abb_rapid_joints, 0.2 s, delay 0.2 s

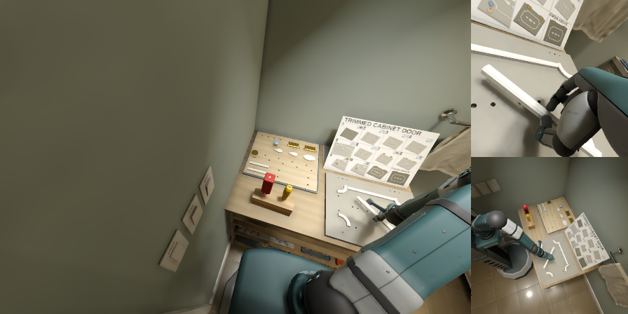R joints 42 45 117 -19 5, 463 -336 56, 3 4 -100, 70 -71 0, 3, tips 18 33 107, 19 58 108, 7 45 63. Torso joints 691. Base. Camera 13 194 837, 60 18 -78, 28 -96 0
MoveAbsJ [41.8,44.7,117.3,-19.0,4.8], vmax, fine, tool0;
g_MoveTo 3.1;
Set_thumb [17.8,33.0,106.7];
Set_index [18.7,57.5,108.2];
Set_middle [6.6,44.8,62.8];
Set_torso [691.0];
Set_base [0.0,0.0,0.0];

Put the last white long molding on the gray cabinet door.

MoveAbsJ [44.3,48.2,115.0,-20.3,4.2], vmax, fine, tool0;
g_MoveTo 0.6;
Set_thumb [17.9,38.0,103.5];
Set_index [19.9,51.2,104.7];
Set_middle [6.5,44.8,62.7];
